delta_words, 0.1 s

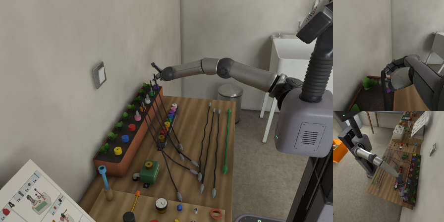R -94 648 1310, -69 63 36, 46 0 89, 21, tips 13 23 104, 20 57 105, 5 56 105, -8 34 56. Base. Camera 808, -3 56 83, 100 5 0

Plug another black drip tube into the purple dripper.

R right 1 tipaway 0t500499500i501501500m500500500r500500499 B500500500
